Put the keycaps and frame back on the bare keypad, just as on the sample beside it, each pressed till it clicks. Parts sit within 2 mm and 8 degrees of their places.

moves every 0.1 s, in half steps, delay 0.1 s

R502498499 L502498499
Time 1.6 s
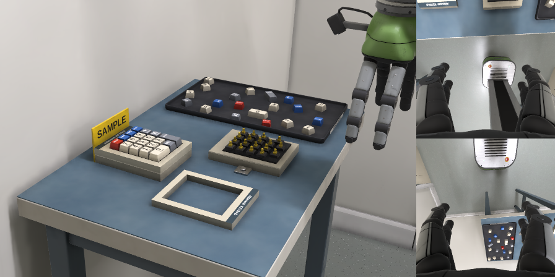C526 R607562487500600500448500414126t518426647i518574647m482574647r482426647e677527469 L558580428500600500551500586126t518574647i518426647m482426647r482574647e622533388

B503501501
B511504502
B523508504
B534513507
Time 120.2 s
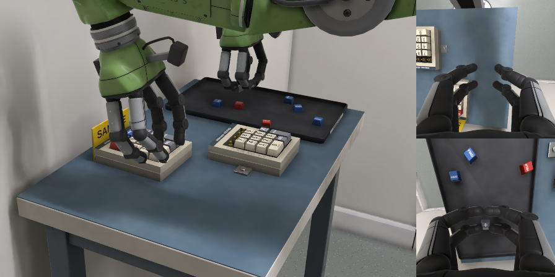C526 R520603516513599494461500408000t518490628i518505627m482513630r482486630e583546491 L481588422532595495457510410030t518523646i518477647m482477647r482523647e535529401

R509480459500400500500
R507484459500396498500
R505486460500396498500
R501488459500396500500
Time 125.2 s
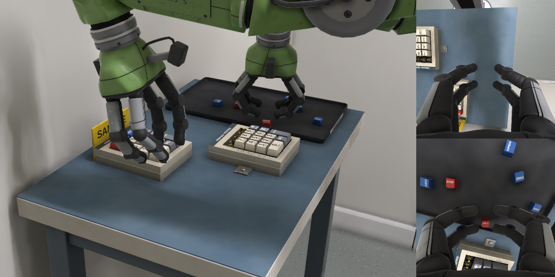C526 R528608495502599515599500484024t518480630i518520630m482520630r482480630e604549478 L481588421532595495457510410030t518523646i518477647m482477647r482523647e535529401

R502510500t500506500i500495500m500496500r500505500
R502520500i500490500
R502518502i500495500m500496500
Rt500503500i500495500m500496500r500505500
Ri500497500m500496500r500505500
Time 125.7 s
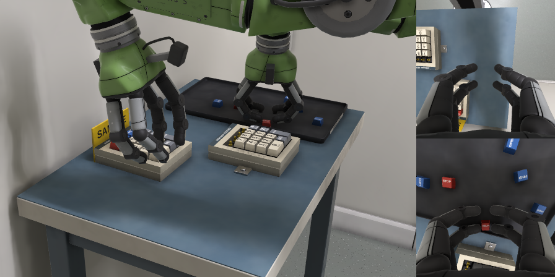C526 R528611495502599515599500484012t518486630i518514630m482516630r482484630e604549478 L481588422532595495457510410030t518523646i518477647m482477647r482523647e535529401

Rt500502500m500496500
Rt500498500i500499500m500500501r500501500
Rt500500499i500497498m500497498r500503498
Rt500501498i500496497m500495497r500505496
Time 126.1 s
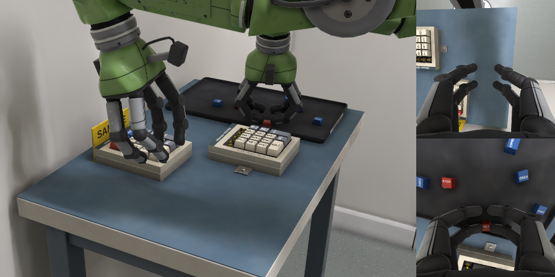C526 R528611495502599515599500484009t518486630i518511630m482514631r482487631e604549478 L481588421532595495457510410030t518523646i518477647m482477647r482523647e535529401

Rr500505497
Rt500503499i500496498m500493497r500507497
R502500500t500503499i500497499
Ri500497499m500492496r500508496
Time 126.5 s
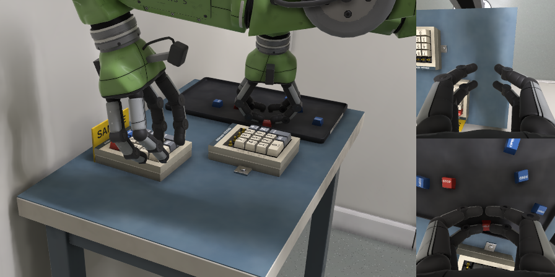C526 R528611495502599515599500484001t518489628i518506627m482514630r482487630e604549478 L481588421532595495457510410030t518523646i518477647m482477647r482523647e535529401

Rt500502499i500497499m500491496r500509496
hold
R502494500t500501500
R502488500
R497472495500494500500
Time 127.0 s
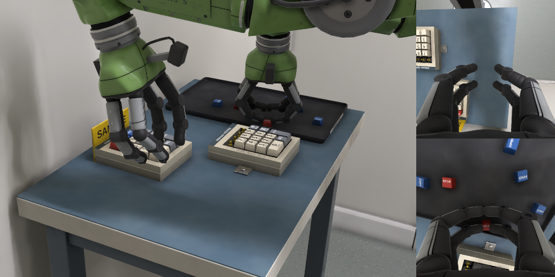C526 R528610495502599515599500484000t518491628i518505627m482514631r482488631e604549478 L481588422532595495457510410030t518523646i518477647m482477647r482523647e535529401

R491460486500484500500
R476454468500462500500
R462456449500440500500
R450464433500424500500
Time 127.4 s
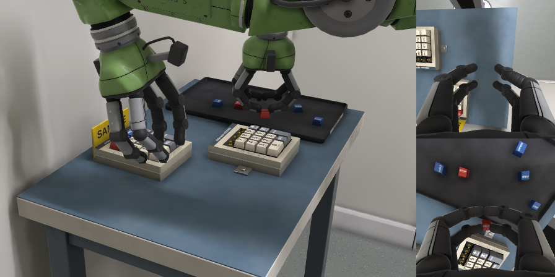C526 R523601489499599515600500510000t518491628i518505627m482514631r482488631e601547477 L481588422532595495457510410030t518523646i518477647m482477647r482523647e535529401

R446474424500416500500
R445484420498414500500
R445492422498414500500
R453500429498424500500
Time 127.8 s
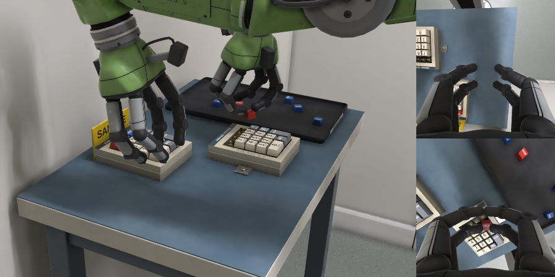C526 R510598471490599511571499570000t518491628i518505627m482514631r482488631e593543474 L481588421532595495457510410030t518523646i518477647m482477647r482523647e535529401

R463506439498436502500
R473512455498452502500
R483516469498466502500
R493510485
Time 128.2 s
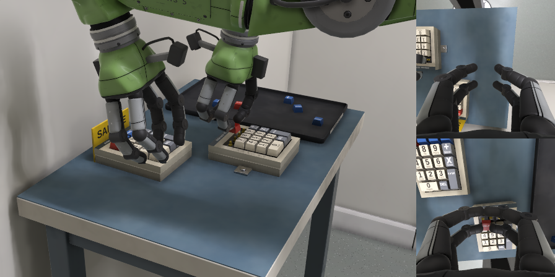C526 R504600462487599507548500588000t518491628i518505627m482514631r482488631e589542471 L481588421532595495457510410030t518523646i518477647m482477647r482523647e535529401

R501504496498494500500
hold
hold
hold
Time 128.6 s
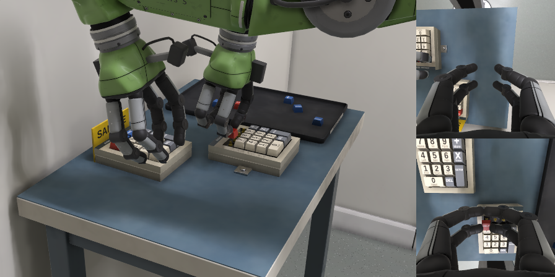C526 R504601462487599506545500589000t518491628i518505627m482514631r482488631e588543471 L481588421532595495457510410030t518523646i518477647m482477647r482523647e535529401

hold
R502504502
R502510502
R502514502
R502512502
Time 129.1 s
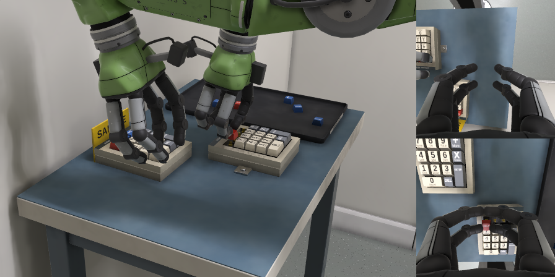C526 R504602462487599506545500589000t518491628i518505627m482514631r482488631e589543471 L481588421532595495457510410030t518523646i518477647m482477647r482523647e535529401

hold
R502502502
hold
hold
R502500500
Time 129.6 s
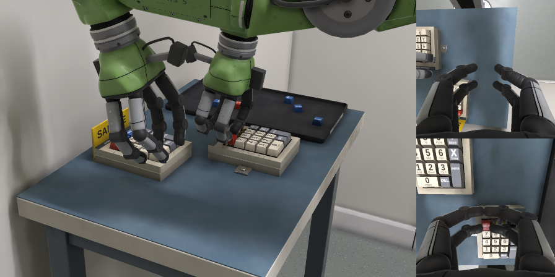C526 R504604462487599506545500589000t518491628i518505627m482514631r482488631e589543471 L481588421532595495457510410030t518523646i518477647m482477647r482523647e535529401

R502502500t500498501i500503501m500495497r500505497
Rt500493502i500510503m500501499r500498499
Rt500490502i500514503m500506500r500493500
Rt500491502i500513503m500507500r500492500
